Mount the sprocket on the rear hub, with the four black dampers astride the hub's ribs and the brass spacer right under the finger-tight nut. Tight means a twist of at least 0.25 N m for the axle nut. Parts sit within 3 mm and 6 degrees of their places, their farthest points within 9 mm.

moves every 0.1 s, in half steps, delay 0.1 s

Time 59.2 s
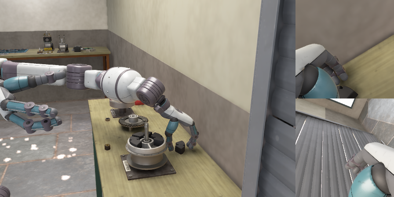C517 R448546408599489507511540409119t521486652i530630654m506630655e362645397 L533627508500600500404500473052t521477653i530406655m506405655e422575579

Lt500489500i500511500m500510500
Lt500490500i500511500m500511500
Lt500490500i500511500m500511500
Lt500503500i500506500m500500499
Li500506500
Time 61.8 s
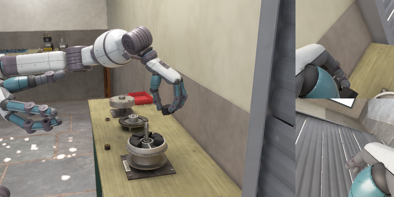C517 R448546408599489507511540409119t521486652i530630654m506630655e362646397 L513577485501600500410501544027t522467653i530425654m506415655e421554585

L433496425499538502500
L444538437500538500500m500511496
L460572454500538500500
L480590478499534502500e501558506
L497588495499530502500
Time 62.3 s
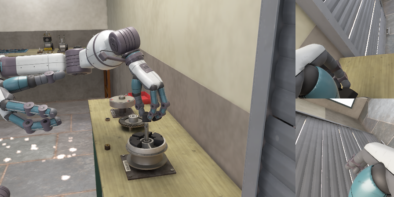C517 R448546408599489507511540409119t521486652i530630654m506630655e362645397 L500585471501600501429501570027t522467653i530425653m505415655e422563583

L503568505499520502500
L503548505499512502500
L503522503t498485496i500505498m501510497
Lt498488497i500503499m501509497
L500500500
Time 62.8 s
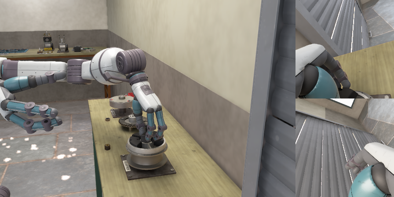C517 R448546408599489507511540409119t521486652i530630654m506630655e362645397 L500599472500600500439500579027t522467653i530425653m506415655e422571583

Li500503499
L500502500502500500500
L500506498503498497500
L497512497505496495500
L498518499503496497500
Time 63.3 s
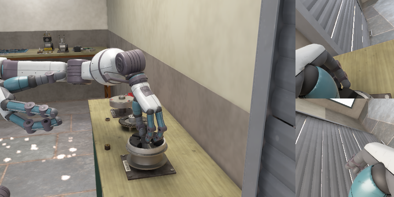C517 R448546408599489507511540409119t521486652i530630654m506630655e362645397 L500600471502600502438500578027t522467653i530425653m506415655e422571583

L498518500
L500518502
L500514500
L500508500
Lt498487497
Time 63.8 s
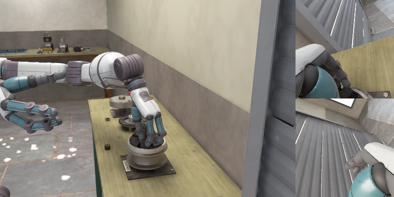C517 R448546408599489507511540409119t521486652i530630654m506630655e362645397 L500604471502600502437499578027t521467653i530425653m506414655e422573584

Lt499485496i500505498m500511496
Lt499483496i500506498
Lt500486497i500505499m500509497
Lt500495499i500501500m501503499
Lt500501500i500499500m501500500
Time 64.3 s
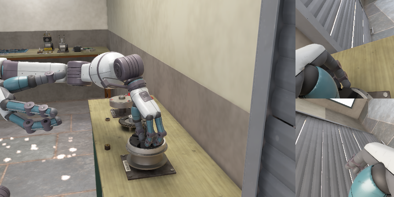C517 R448546408599489507511540409119t521486652i530630654m506630655e361645397 L500604472502600502437499578027t521467653i530425654m506414655e422573583

Li500499500m500499500
Lt500502500i500499500
Li500499500m500500499
Lt500504500i500497500m500499500
Lm500498500
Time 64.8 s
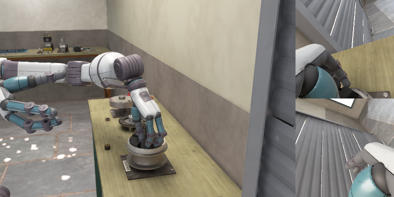C517 R448546408599489507511540409119t521486652i530630654m506630655e361645397 L500604471502600502437499578031t521468652i530423654m506411655e422573583

L500500500t500505501
L500484500m501500500
L500468500500498500500m500502500
L502468501500486500500t500499500i500496501m500503500e500470502
L502482501500474500500t500497500i499498501e500476502
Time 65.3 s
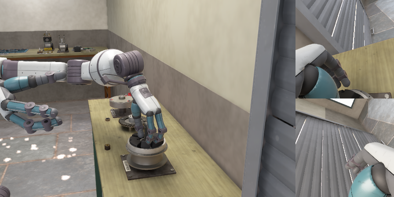C517 R448546408599489507511540409119t521486652i530630654m506630655e362645397 L500598472502600503432499573036t521472653i530419654m506412655e422569583

L502494501500468500500t500493500i499502501m500505500e500484500
L502500501500466500500m500506499
L502500501500464502500t500495500i500503500m500506500
L502500501500464502500t500495500m500506500
L502500501500464502500t501492498i500505498m500503499
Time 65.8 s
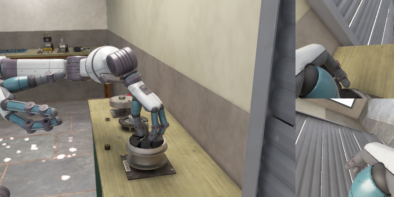C517 R448546408599489507511540409119t521486652i530630654m506630655e361645397 L501598472499600502413498550024t521465653i530422655m506419655e422566582

L503500503500464500500t500499500i501500500m500502500
L503500503500464500500t500500501i500499500m500501500
L500500502500464500500t500502501e500484484
L500500500500464502500
L502500501500464502500e499470478
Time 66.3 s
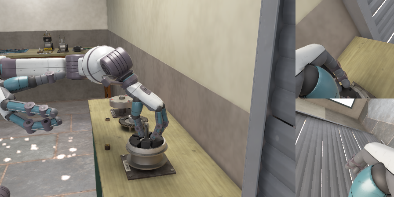C517 R448546408599489507511540409119t521486652i530630654m506630655e361645397 L501598473498600501402497518020t522462654i530422654m506422655e422563578

L503500503500464502500e497456480
L503498503500466500500e497450478
L502500501500470500500e497458476
L502504501500476500500
L500516502500484500500
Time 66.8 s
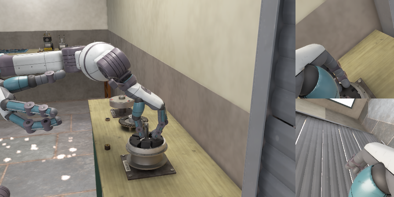C517 R448546408599489507511540409119t521486652i530630654m506630655e361645397 L502598473497600499401497488020t522462653i530422654m506422655e421553572

L500528500500492502500
L500534500e501508496
L500536500e500512502
L500532500
L500536500
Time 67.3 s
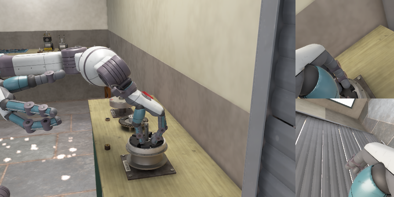C517 R448545408599489507511540409119t521486652i530630654m506630655e361645397 L502604473497600499401497485019t522463653i530424653m506423654e421555572

L500538500i500497502m500498501
Li501496502m500497501
Lt500499500i501495503m499496502
Li501494503
L501532498i500493503m499496502
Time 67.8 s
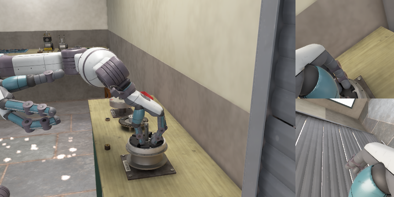C517 R447545408599489507511540409119t521486652i530630654m506630655e361646397 L502604473499600498401498485018t522463654i530425654m506423654e421556572

L501514498m500495502
L500488500503502503500t500500499i500491502m500495502
L501448504501510498500t500504500i500487502m500491502e497470515
L498408511500520490500t500508500i500487500m500491500e495452538
L490392521498528484500t500511500i500492499m500492499e493450559
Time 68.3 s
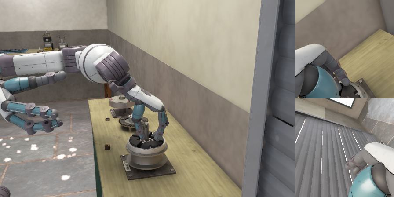C517 R448546408599489507511540409119t521486652i530630654m506630655e362646397 L502591475503600499400503495035t521467653i530411656m505413656e421550576

L487400534498530482500t500511500i500494499m500492499e492460574
L489414548498532482500t500511500i500494499m500492499e489472593
L487428560500532482500t500510500i500492499m500491499e485478602
L484444573502532483500e479486612
L481452585502532483500t500504500i500497500e474496617
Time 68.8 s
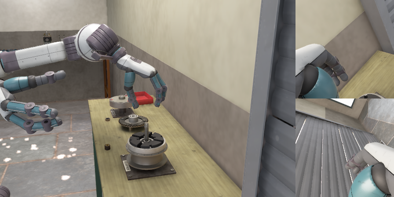C517 R448546408599489507511540409119t521486652i530630654m506630655e361645397 L499572487519598496404519521059t521481653i530402654m505402654e417542600

L479474595505532485500e467510625
L480490599505532485500e461516624
L480504601507532486500
L480512601509532488500
L478522600512532489500e448526604
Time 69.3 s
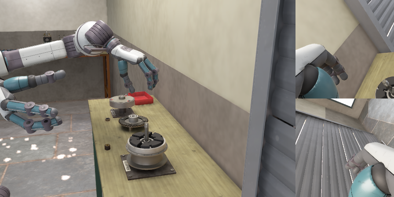C517 R448546408599489507511540409119t521486652i530630654m506630655e361646397 L493569516533594495421531552061t521483653i530401655m505401654e407547632

L479530597512532491500e446528597
L481534595512530491500e445528589
L482542592515530492500e445528581
L482544590517530494500e443518573
L482552588518530496500
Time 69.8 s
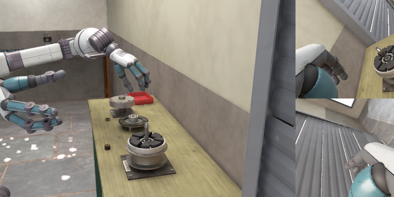C517 R448546408599489507511540409119t521486652i530630654m506630655e362646397 L489577538540591498439529574061t521483653i530401655m505401654e392553655

L483552584518528496500
L484558582518528498500
L488562579518528500500
L489564575518528500500e465520533
L487568569519526502500e466518530
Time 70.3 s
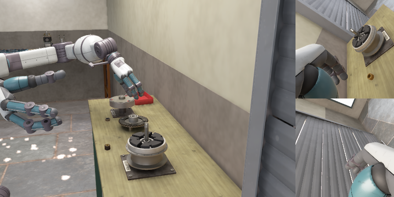C517 R448546408599489507511540409119t521486652i530630654m506630655e361646397 L484594562544590502465515592061t521483653i530401655m505401654e379560668

L488570562521526501500e474522522
L489574550519524502500e483524514
L492572537517520502500e490522509
L497556523513514501500e497516503
L498540511509508502500
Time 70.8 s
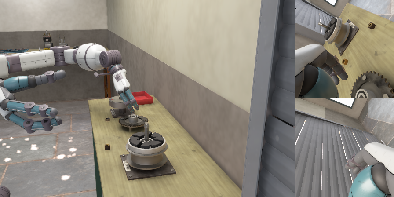C517 R448546408599489507511540409119t521486652i530630654m506630655e362646397 L482612573544589507482501598061t521483653i530401655m505401654e375566672

L499520504504504501500
hold
hold
hold
L500512500
L500524500
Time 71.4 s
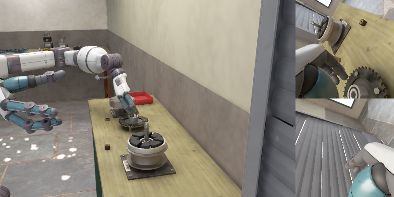C517 R448546408599489507511540409119t521486652i530630654m506630655e362645397 L482613573544589508483500599061t521483653i530401655m505401654e375567672

L500532500
L500532500498500500500
L500528500
L500522502
L500514500
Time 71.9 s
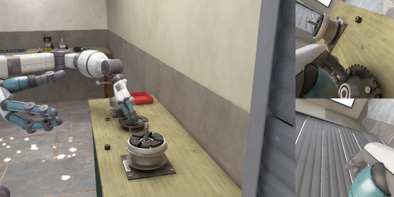C517 R448546408599489507511540409119t521486652i530630654m506630655e362645397 L482621573544590507483501599061t521483653i530403655m505401654e375571672

hold
Li500498500
Lt501497500i500501500m500501500
Lt501493500i500505500m500505500
Lt501490500i501508500m500508500
Lt501488500i501511500m500510500
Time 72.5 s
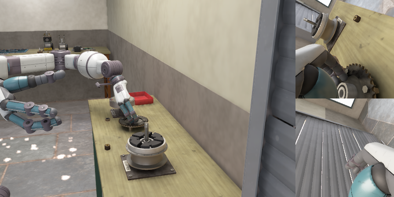C517 R448546408599489507511540409119t521486652i530630654m506630655e362646397 L482622573544590507483500599053t520480653i530408654m505405654e375571672

Lt502488500i500510500m500511500
Lt501491500i500504500m500510500
Lt500502500i500501500m500504501
Lt501494499i500505499m501501500
Lt502480495i500514497m501505498
Lt503466490i500522494m501509496
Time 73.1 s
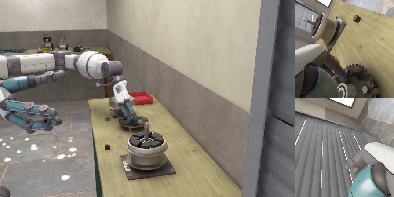C517 R448546408599489507511540409119t521486652i530630654m506630655e362645397 L482622573544590507483501599038t521472653i530415655m506414655e375571672

Lt504464489i500523493m500511496
Lt504463488i499525492m500512495
hold
hold
L503482493m501512496e505484497
L504460483e516474488
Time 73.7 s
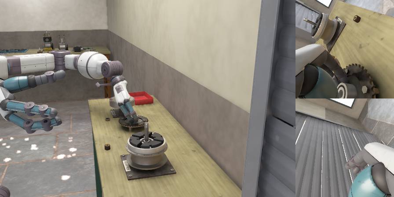C517 R448546408599489507511540409119t521486652i530630654m506630655e362646397 L482621573543590507483500599036t522471653i530415655m505415654e375571672

L509428459500502500500t503468491i500521494m501510497e529468477
L510404436500506498500t501467489i500523493m501510496e541462466
L507392422500506498500t501469491i499521494e548460458
L509402416500506498500t500472492i499520495m500509497e552460451
L511414413500506498500t500474493i499518495m500508497e550460449
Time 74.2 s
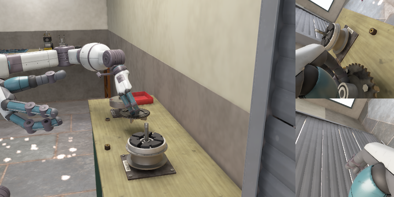C517 R448546408599489507511540409119t521486652i530630654m506630655e362645397 L485602557543590505488501599036t524471653i530415655m506415655e386562662

L513426413t500475493e554462440
L513426413500504498500t500477494i499516495m501507497e548464442
L512428409500506498500t499478495e549464435
L511432407500506498500e549464429
L513436405500506498500t499476494e545464428
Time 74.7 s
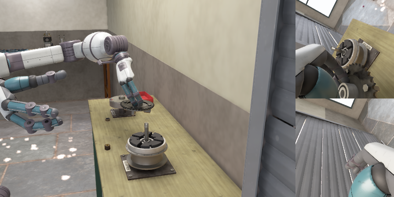C517 R448546408599489506510540409119t521486652i530630654m506630655e362645397 L490586532543590503492500600036t524472654i531415655m506415654e400553645

L513440405500506498500e544468424
L513440405500506498500e541470421
L515454404500506500500t500481495i499513497m500505499e537474420
L520476401t498514504i500489503m499497502e535474414
L522490398500504500500i500488504e534484410
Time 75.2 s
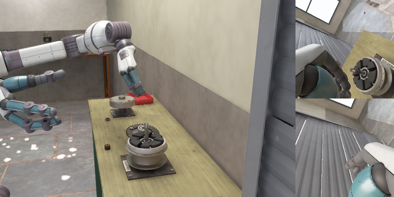C517 R448545408599489506510540409119t521486652i530630654m506630655e361645397 L494573506543590500497501600005t523450649i530429652m506422652e411545623

L520492399500506498500i500489503e531490411
L512500429m500498501
L504500472
hold
L499500506
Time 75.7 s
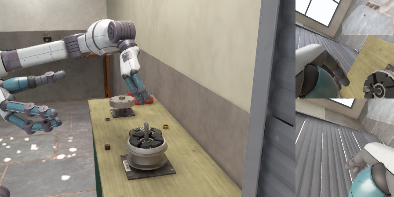C517 R448546408599489507511540409119t521486652i530630654m506630655e361645397 L497572491544590499500501600027t521466653i530418655m506418654e415544609

hold
hold
L500510516496500499500t500502500i500499500m500499500
L499524539491500496500t500505500i500495500m500495500
L501540567486500495500t500508500i500492500m500492500
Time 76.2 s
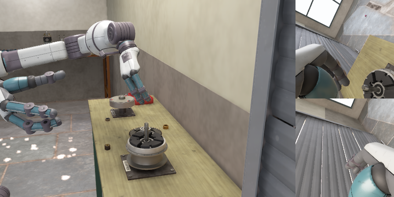C517 R448546408599489507511540409119t521486652i530630654m506630655e361645397 L497574495545589497500504600030t521467653i530417655m506416654e414547615

L501552584483502496500t500510500i500490500m500490500e472564593
L502560588485502497500t500511500i500489500m500489500e467562590
L501562586490500500500t500510500i500491500m500491500e467560578
L501562582495498505500e471546560
L502566580500496510500e474536547
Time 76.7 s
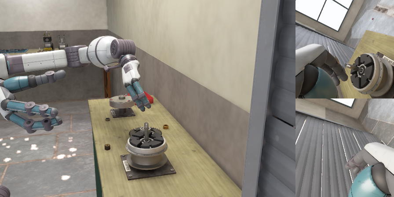C517 R448546408599489507511540409119t521486652i530630654m506630655e361646397 L497589517546588487500515599059t521482653i530402655m506402655e406563637

L503568575509496514500i500499500e481522531
L504572569515494519500e490514517
L503570557517494521500e497506505
L504566542517494519500e503504495
L502550524511496512500e504502493
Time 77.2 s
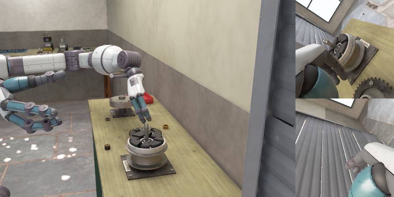C517 R448546408599489507511540409119t521486652i530630654m506630655e361645397 L497608534533594499494503600061t521483653i530402655m506401655e403567641

L501536512508498506500
L501516504
L500506500
hold
hold
L500512500
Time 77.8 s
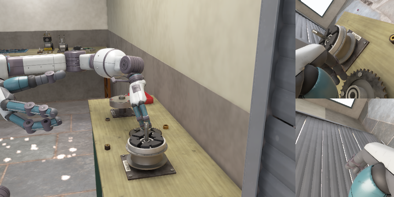C517 R448546408599489507511540409119t521486652i530630654m506630655e361645397 L497613536530595502493500600061t521483653i530402655m506401655e404567640

L498524500
L498532500
L500532502
L500528500
L498524500
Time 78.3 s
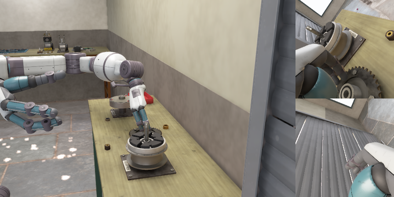C517 R448546408599489507511540409119t521486652i530630654m506630655e361645397 L497620536530595502493500600061t521483653i530402655m506401655e403572640

hold
hold
Lt501496500i501503500m500504500
Lt501493500i501506500m500507500
Lt501489500i500510500m500510500
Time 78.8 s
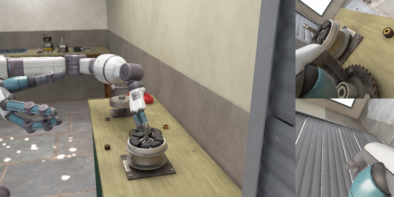C517 R448546408599489507511540409119t521486652i530630654m506630655e361645397 L497621537530595503493500600058t520482653i530405654m506403655e403572641

L501506498t502488500i500511500m500511500
Lt502489500i500511500m500511500
L502504500498500500500t501491500i500498500m500505500
L500504502t501496499i500503499m500501499
Lt502482496i500511497m501505498
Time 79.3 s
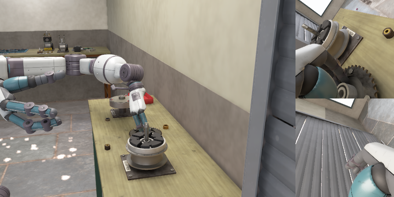C517 R448546408599489507511540409119t521486652i530630654m506630655e361645397 L497622536530595502493500600039t521473654i530413655m505414655e403573641

Lt503470491i500522494m501511496
Lt503467490i499524493m501513496
Lt503465489i499525493m500514495
hold
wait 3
L502486501e503486497
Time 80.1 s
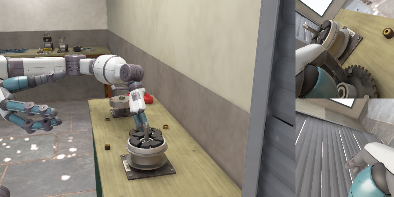C517 R448546408599489507511540409119t521486652i530630654m506630655e361645397 L497622536530595502493501600036t521471653i530415655m505415654e403573641

L502470501e502478500
L502458500e502476500
L498450499
L496460499
L494466499
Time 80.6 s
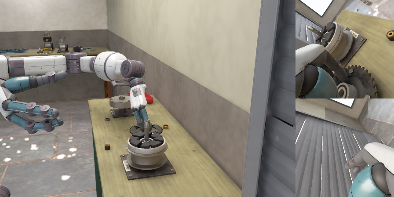C517 R448546408599489507511540409119t521486652i530630654m506630655e362645397 L497616536530596502493500600036t522471653i530416655m505416654e404569641

hold
hold
L498470499
L497446495
L495414489500496498500e504458493
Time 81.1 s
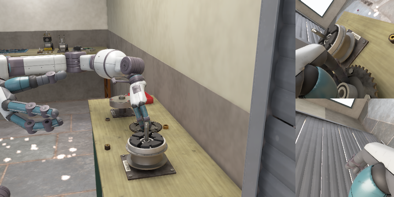C517 R449546408599489507511540409119t521486652i530630654m506630655e362645397 L498611536530596502493500600036t522471653i530416655m505416654e404567640

L496396482e506446488
L498386472500494498500e510440479
L497392462500494500500e515442468
L498400449502494500500e519444457
L498408437502494500500e519448450
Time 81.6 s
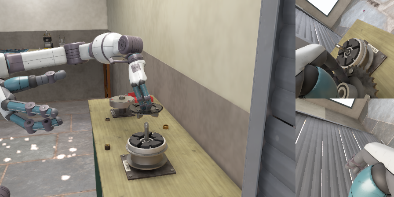C517 R449546408599489507511540409119t521486652i530630654m506630655e361645397 L498586528529596503488500599036t522472653i530416655m505416654e407553633

L499418424500494498500e520450444
L499428416500494498500e520446436
L499440408500494498500e521454430
L498454402500494498500e522464425
L497476398500494498500e521478423
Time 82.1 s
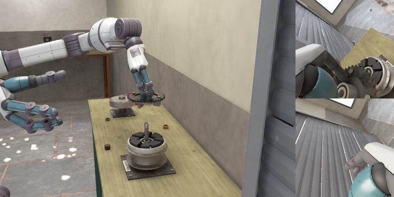C517 R448546408599489507510540409119t521486652i530630654m506630655e361646397 L498571505529596505482500598036t522472653i530416655m505416654e413542615

L499488400500494498500e519482422
L499508414500494498500e515490433
L499520433499494496500e513498450
L499526461e508506472
L498520484e504508491
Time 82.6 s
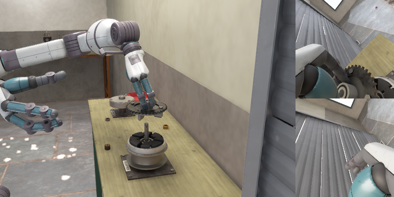C517 R449546408599489507511540409119t521486652i530630654m506630655e361645397 L499577483529595507477500597036t522471653i530416655m505416654e417541599

L496506499500500498500e500506502
Le500504502
Le499496502
hold
L496488499
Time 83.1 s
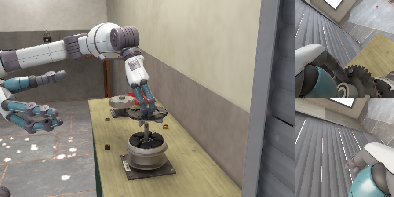C517 R449546408599489507511540409119t521486652i530630654m506630655e361646397 L499579483530595506477501597036t522472653i530416655m505416654e418543599

hold
hold
L494486501
L492484502
hold
hold
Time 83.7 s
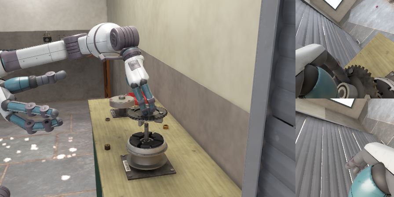C517 R449546408599489507511540409119t521486652i530630654m506630655e361645397 L499579483530595506477501597036t522472653i530416655m505416654e418542599

hold
L496500501e500498500
L496512499e500504502
L496520499e501510504
L496518501e501510504
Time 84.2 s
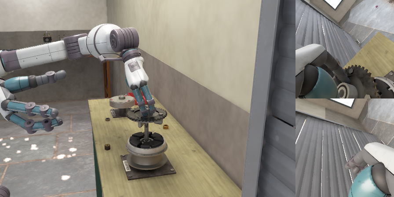C517 R448546408599489507511540409119t521486652i530630654m506630655e361646397 L498582483530595506477501597036t522471653i530416655m505416654e418544599

L496512501e501510504
L494506501e501508504
L494502501e500504502
Le498492500
L496486499
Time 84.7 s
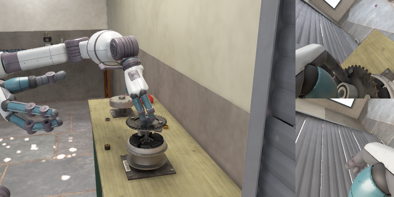C517 R449546408599489507511540409119t521486652i530630654m506630655e361645397 L499587483530595506477501597036t522471653i530416655m505416654e418546600

hold
hold
hold
L496504501
L496522501e501512504
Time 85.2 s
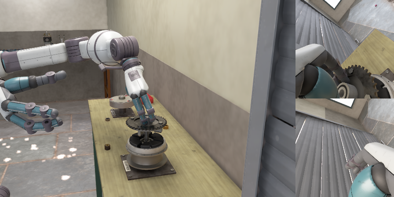C517 R449546408599489507511540409119t521486652i530630654m506630655e361645397 L499588483530595506477501597035t522471653i530416655m505416654e418547600

L496530501e503518503
L496522501e501510504
L496518499e500508502
L496510499e500510502
L494516501496500499500e500518510
